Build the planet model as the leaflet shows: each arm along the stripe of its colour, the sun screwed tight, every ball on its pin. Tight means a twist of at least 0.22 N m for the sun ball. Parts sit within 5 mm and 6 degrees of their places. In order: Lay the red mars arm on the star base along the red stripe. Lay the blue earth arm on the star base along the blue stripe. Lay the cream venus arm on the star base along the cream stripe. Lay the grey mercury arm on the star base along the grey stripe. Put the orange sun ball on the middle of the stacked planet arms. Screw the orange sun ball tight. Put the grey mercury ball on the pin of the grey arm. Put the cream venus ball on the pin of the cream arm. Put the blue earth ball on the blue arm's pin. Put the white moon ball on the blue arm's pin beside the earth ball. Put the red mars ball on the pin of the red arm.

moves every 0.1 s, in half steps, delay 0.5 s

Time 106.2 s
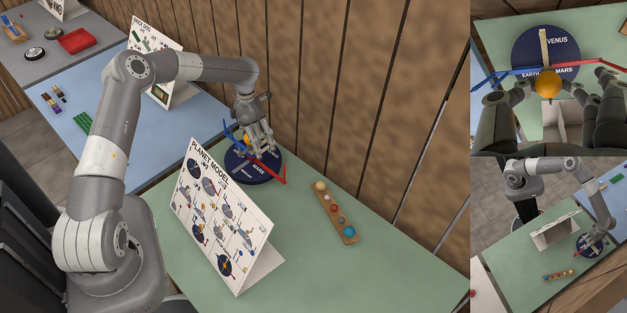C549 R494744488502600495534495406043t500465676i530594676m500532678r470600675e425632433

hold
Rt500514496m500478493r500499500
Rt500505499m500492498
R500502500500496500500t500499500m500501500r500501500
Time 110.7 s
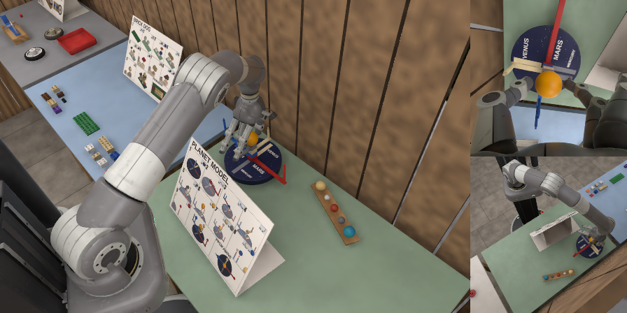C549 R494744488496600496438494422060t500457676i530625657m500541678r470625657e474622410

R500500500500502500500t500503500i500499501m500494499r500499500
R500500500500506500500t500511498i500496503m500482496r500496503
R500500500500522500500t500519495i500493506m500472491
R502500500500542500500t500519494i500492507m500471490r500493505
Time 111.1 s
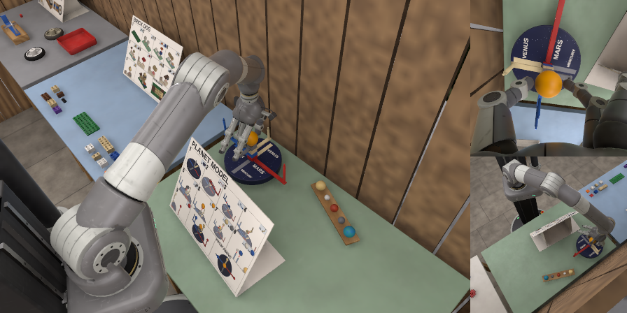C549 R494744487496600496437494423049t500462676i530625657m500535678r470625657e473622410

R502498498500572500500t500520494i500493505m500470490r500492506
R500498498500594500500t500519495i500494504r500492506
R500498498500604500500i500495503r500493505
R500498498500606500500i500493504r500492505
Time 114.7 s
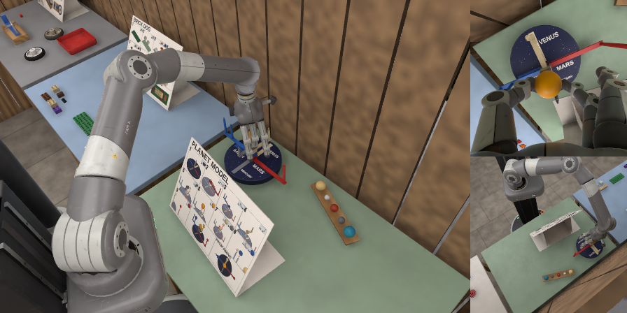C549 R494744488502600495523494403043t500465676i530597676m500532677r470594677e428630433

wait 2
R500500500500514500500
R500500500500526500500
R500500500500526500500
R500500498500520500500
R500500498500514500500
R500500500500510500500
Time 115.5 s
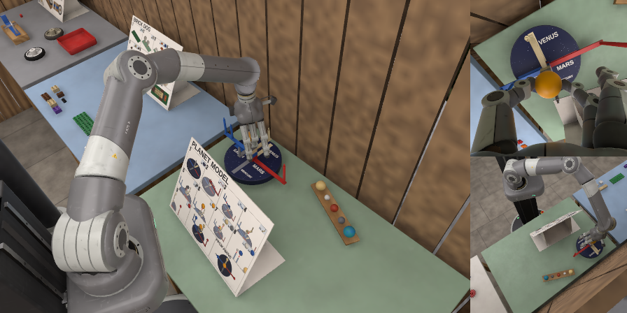C549 R494744488501600495520494402043t500465676i530597676m500532677r470594677e428630433

hold
hold
hold
hold
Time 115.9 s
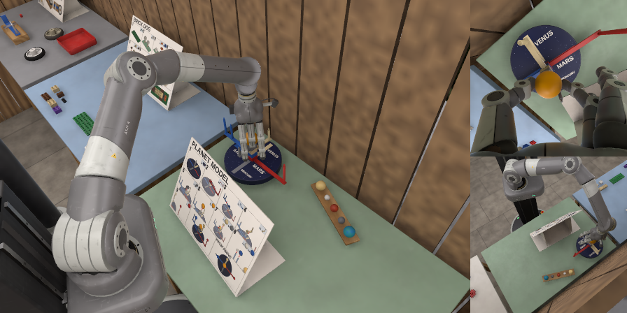C549 R494744488500600495506495400043t500465676i530597676m500532677r470594677e427631433

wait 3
R500500498500514500500
R500500498500526500500
R500500500500526500500
R500500500498520500500
R500500500498514500500
R500500500500510500500
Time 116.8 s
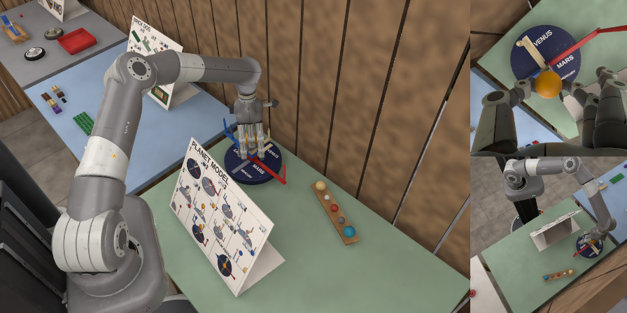C549 R494744488500600495503495400043t500465676i530597676m500532677r470594677e427632433

hold
hold
hold
hold
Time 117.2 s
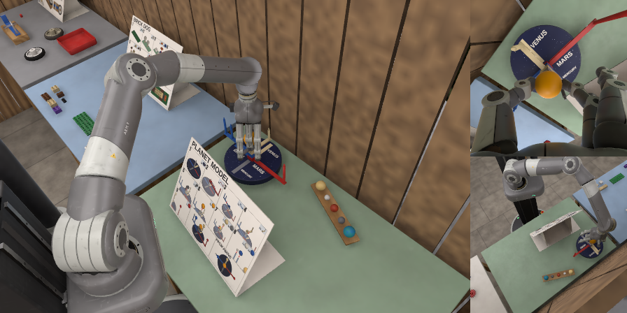C549 R494744488499600494488494401043t500466676i530597676m500532677r470594677e427633434

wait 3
R500500498500514500500
R500500498500524500500
R500500500500522500500
R500500500500516500500
R500500500500510500500
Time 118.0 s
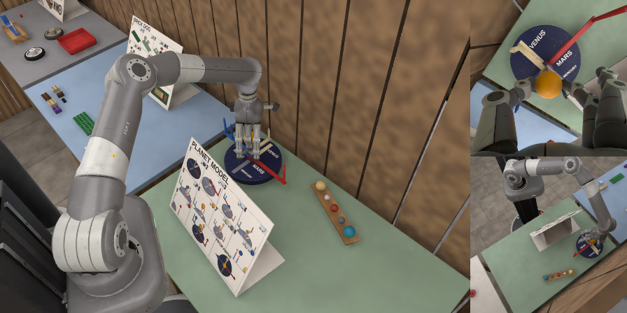C549 R494744488499600494486494401043t500466676i530597676m500532677r470594677e427633434

hold
hold
hold
hold
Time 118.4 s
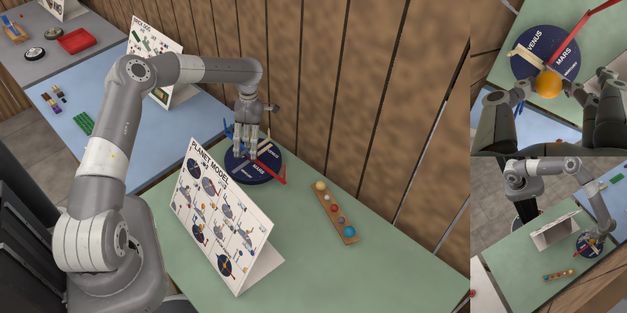C549 R494744488498600494473494404043t500466676i530597676m500532677r470594677e427634434

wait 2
R500498500t500510498m500485497
Rt500499500m500499500
R500496498t500498500m500501500
R500496498t500497500m500502500
Rt500497500m500503500
R500496500t500494500i500508496m500506500r500509496
R500490500i500516491m500506500r500517491
R500482500t500496500i500521487r500521487
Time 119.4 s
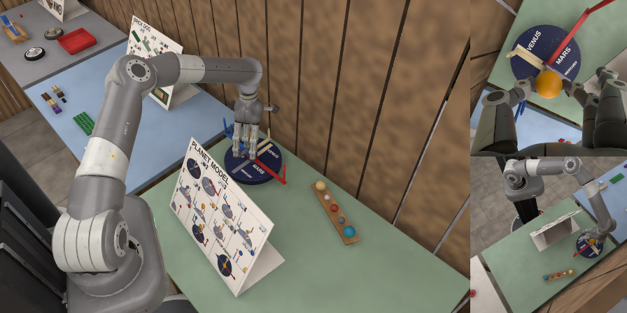C549 R494744488498600494472494404045t500464676i530597676m500533678r470594677e426634434

R500468498i500518487r500520486
R500456498i500513490r500515489
R500458500i500505496r500510493
R500470500i500505496
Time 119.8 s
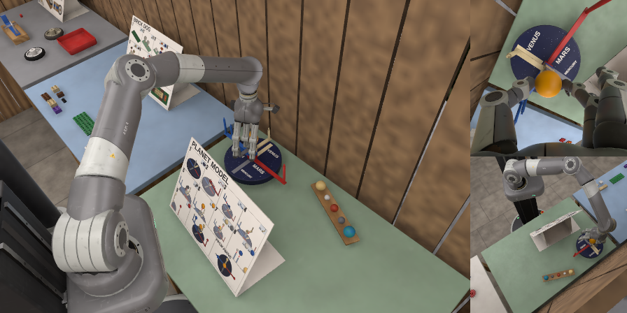C549 R494743488498600494471494404054t500460676i530600674m500537678r470598675e426633434

R502486500i500505496r500501499
R502496500r500501499
Rr500502498
hold
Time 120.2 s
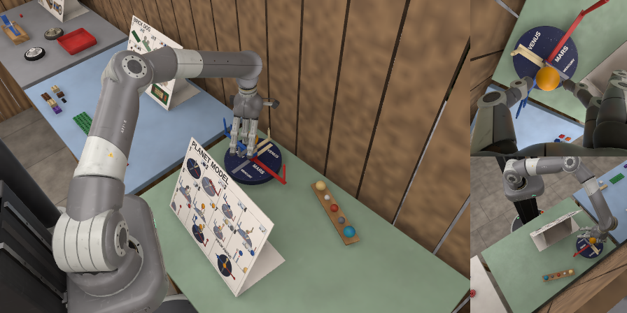C549 R494736487498600495471494404059t500458676i530619662m500540678r470622660e425629432

hold
Rr500503497
hold
hold
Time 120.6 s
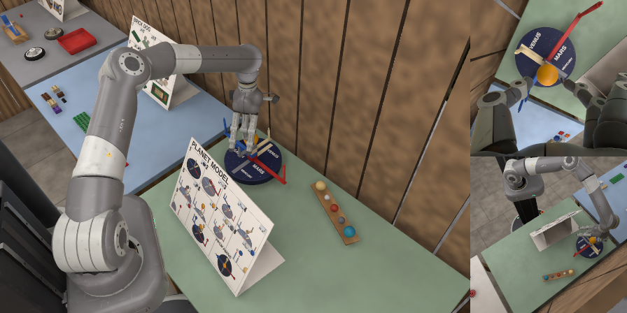C549 R494733488498600495471494404059t500457676i530624658m500540678r470623659e425628432

Rt500497501m500503501
Rt500485504m500515503
Rt500467504m500532503
Rt500456500m500538501
Rt500463497m500535497
Rt500476495m500522496
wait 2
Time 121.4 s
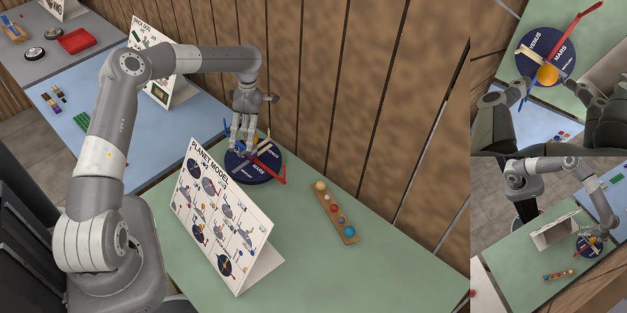C549 R494733488498600494471494404086t500445679i530625657m500554681r470623659e425628432

hold
R504496494500486500500t500507500m500492500r500502498
R509490486500468500500t500512500m500488500
R517482477500446500500m500489500
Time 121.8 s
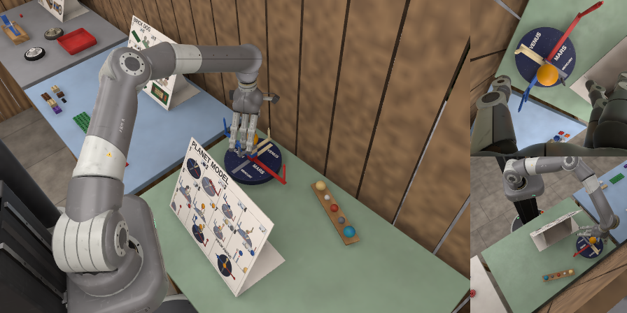C549 R494733488498600494471494404152t500410677i530625657m500589678r470623659e425628432

R521476469500428500500t500509499m500490499
R523474465502418500500t500507499m500489499e515452479
R526476461502416500500t500507500m500489500
R528480459500416500500t500507500m500488500
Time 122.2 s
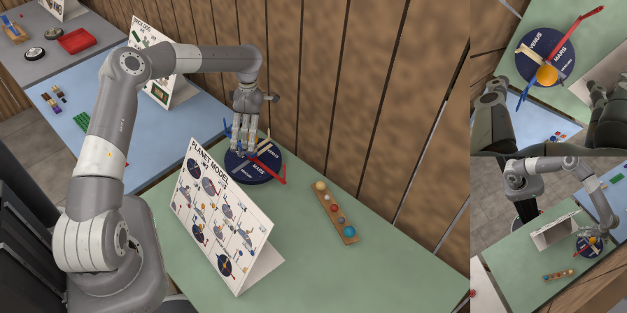C549 R495732486499600494483494402145t500414677i530625657m500582679r470622660e426626431

R530480459500416500500t500507500m500487500
R532482455500416502500t500507500m500488500
R532486451498416502500t500508499m500488500
R534490449498416500500t500508500m500488499
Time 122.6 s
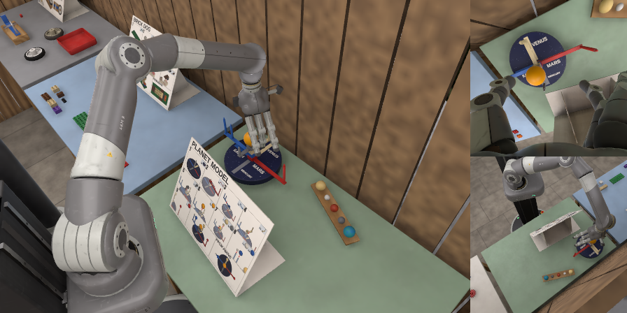C549 R501727479502600496542495409121t500424676i530625657m500569678r470621660e430615426

R534494447500416500500t500509500m500488495
R536496443500416502500t500509500m500488489
R540500438500418502500t500510500m500487484
R543508434500416502500t500510500m500489487
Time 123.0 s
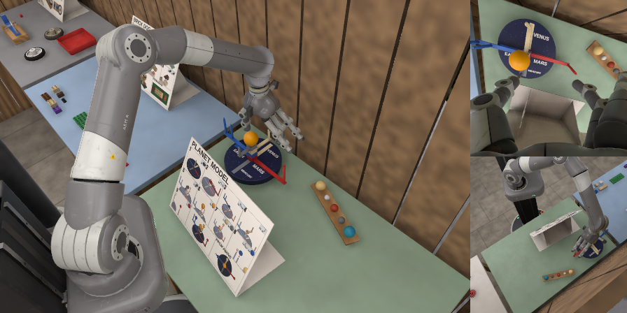C549 R508723469504600498589496454100t500432676i530625657m500555678r470621660e438604418

R545516428500416502500t500510500m500489493
R549522420498416502500t500511493m500490497e562490454
R553528414498416500500t500512489m500494499e564496452
R555534418500416500500t500512485m500495500e568504449
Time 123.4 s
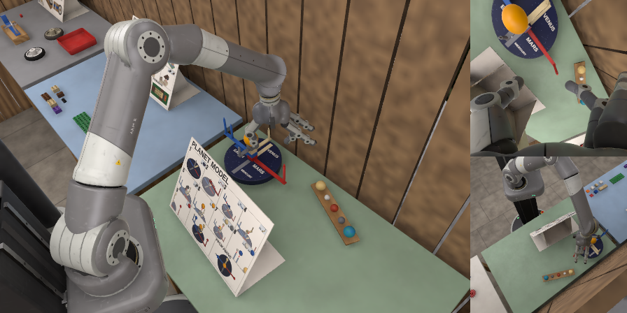C549 R516723457504600501598496517073t500442676i530625657m500538668r470621660e449596408

R555538424500416502500t500513487m500498500
R555538432498416502500t500510491
R554538440498416500500t500507496
R552542450500416500500t500505499
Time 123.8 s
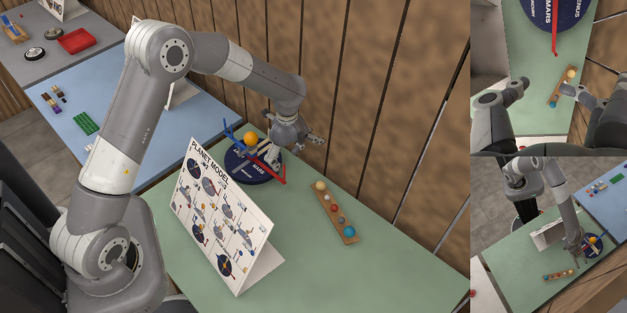C549 R527728439503600502567497574048t500455671i530625657m500526660r470621660e463594397

R552542458500416500500t500505501
R551544468500416500500r500504496
R549546478500416498500t500503500
R549548486500416498500
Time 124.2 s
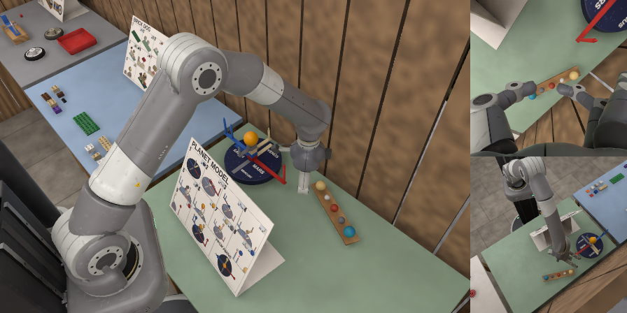C549 R539736424500600502508498600033t500468657i530625657m500525660r470621660e478598386

R548548492500416498500r500505496
R548550494500416498500
R546552496500420498500r500503497e537564485
R540554496500432498500e530564493
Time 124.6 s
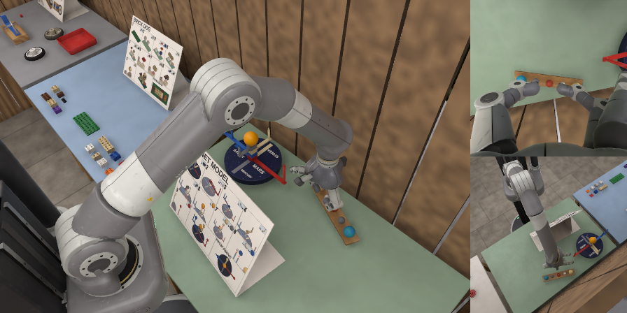C549 R550746417499600501445498584028t500473658i530625657m500525660r470622660e492608377

R528552497500450498500
R516540499500472498500
R504524500
R500510500
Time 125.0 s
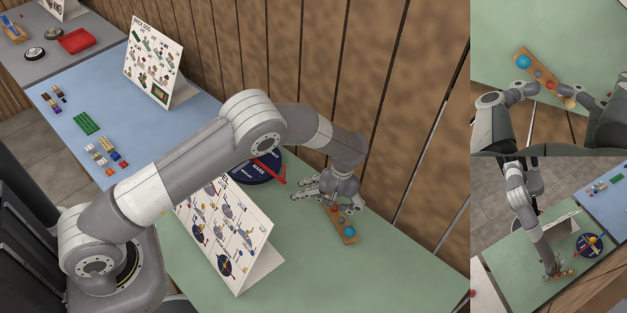C549 R561757415499600500406499534028t500473658i530625657m500525660r470625656e502622372

hold
hold
hold
hold
